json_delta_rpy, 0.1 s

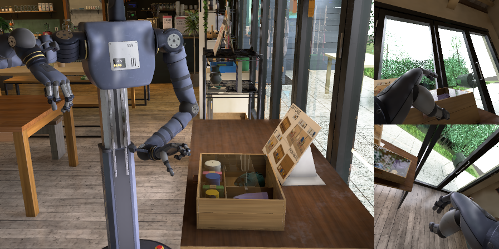R 479 -321 469, 0 1 -100, 82 57 1, 30, tips 15 24 124, 24 69 125, 6 69 125, -10 40 66, -21 39 60. L 396 108 165, 91 12 -39, -29 -50 -81, 90, tips 15 6 124, 24 -99 125, 7 -99 125, -10 -40 66, -22 -39 60. Base. Camera 1617 -466 743, -85 43 -30, 45 89 -2

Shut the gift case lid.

{"left": {"position": {"x": 1.2, "y": -3.9, "z": 13.8}, "rotation": {"roll": -1.0, "pitch": 0.6, "yaw": -0.2}}}
